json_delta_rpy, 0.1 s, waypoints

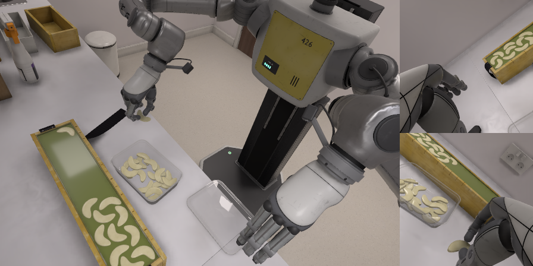R 582 -136 84, 0 1 -100, 99 15 0, 3, tips 17 38 123, 18 66 123, 7 48 70, -11 46 62. L 594 318 209, 0 0 -100, -100 0 0, 104, tips 9 10 133, 25 -112 135, 7 -113 135, -11 -113 131. Camera 856 343 632, -51 -45 -74, -76 63 14

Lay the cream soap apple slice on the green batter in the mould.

{"right": {"position": {"x": 81.8, "y": 35.8, "z": 30.0}, "rotation": {"roll": -0.7, "pitch": -0.2, "yaw": -0.5}, "grip": 0.00, "thumb": {"thumb_x": -0.1, "thumb_y": 4.8, "thumb_z": -2.0}, "index": {"index_x": 0.8, "index_y": -3.6, "index_z": -2.0}, "middle": {"middle_x": 0.0, "middle_y": 0.0, "middle_z": -0.1}, "ring": {"ring_x": 0.0, "ring_y": 0.0, "ring_z": -0.1}}, "left": {"position": {"x": 0.7, "y": -0.1, "z": -0.5}}}
